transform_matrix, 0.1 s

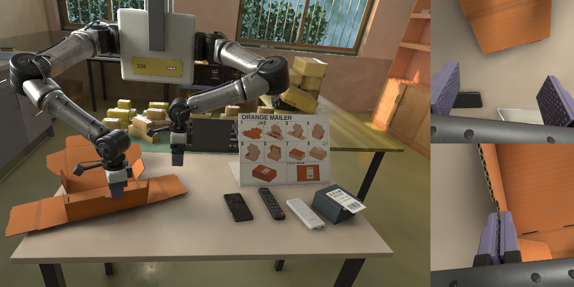R 527 -78 890, 0 -2 -100, -92 -40 1, 2. L 381 108 953, 0 0 -100, -100 2 0, 94. Base. Camera 1216 137 1436, -88 11 -45, 7 99 9
right matrix: 0.399 -0.917 0.001 0.527 -0.917 -0.399 -0.020 -0.078 0.019 0.007 -1.000 0.890; gripper: 0.002
left matrix: -0.017 -1.000 0.000 0.381 -1.000 0.017 -0.003 0.108 0.003 0.000 -1.000 0.953; gripper: 0.094
base: 0.000 0.000 0.000

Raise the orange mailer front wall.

right matrix: 0.251 -0.968 0.005 0.535 -0.968 -0.251 -0.025 -0.048 0.026 0.002 -1.000 0.888; gripper: 0.000
left matrix: -0.016 -1.000 -0.001 0.381 -1.000 0.016 -0.003 0.109 0.003 0.000 -1.000 0.953
